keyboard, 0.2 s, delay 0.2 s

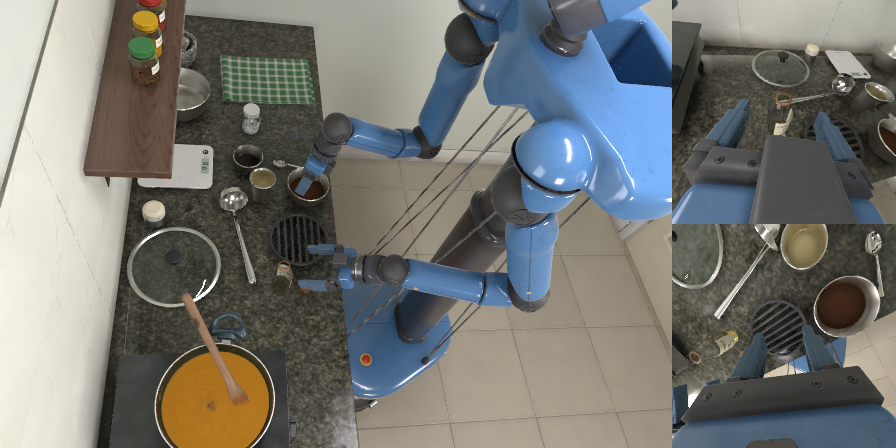R 129 1180 879, -23 97 -9, 31 16 94, 51. L 151 1202 631, -89 42 18, 20 0 98, 94. Camera 2202, 15 83 53, 98 -18 0

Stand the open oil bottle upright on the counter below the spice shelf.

-
